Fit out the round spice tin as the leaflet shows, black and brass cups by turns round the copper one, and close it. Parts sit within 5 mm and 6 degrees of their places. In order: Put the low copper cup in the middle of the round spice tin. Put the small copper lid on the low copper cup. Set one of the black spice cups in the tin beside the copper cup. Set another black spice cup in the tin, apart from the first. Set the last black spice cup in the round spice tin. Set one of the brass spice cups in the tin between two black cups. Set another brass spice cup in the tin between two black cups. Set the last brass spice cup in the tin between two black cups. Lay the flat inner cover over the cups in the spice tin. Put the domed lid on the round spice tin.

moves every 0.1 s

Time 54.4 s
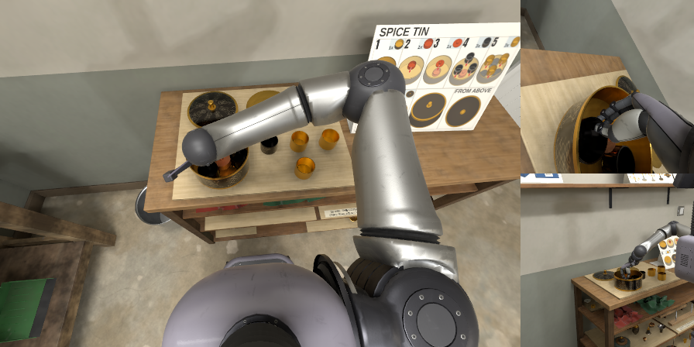C564 R461630323505600495461507592000t513533604i520544605m506542605r491536547e540559312 E495564

R500516499e499512502
R500509499e499507501
Ri499495498m498491495r500501500e499501500
hold
hold
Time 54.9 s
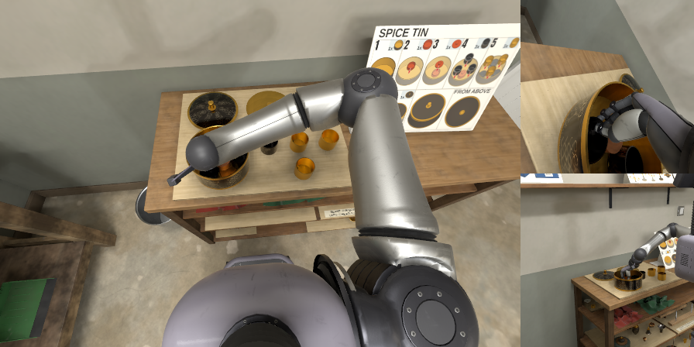C564 R461635323505600495461507592000t513533604i520544605m505541605r491537547e539563312 E495564

hold
Rt501511496i499496499m500494497
R500498499t500504499i500499500m500498499
Rt500499500i500501500m500501500
R499497499t500498500i500502500m500502500
R499494499t500497500i500503500m500503500
R499490499t500496500i500504500m500504500
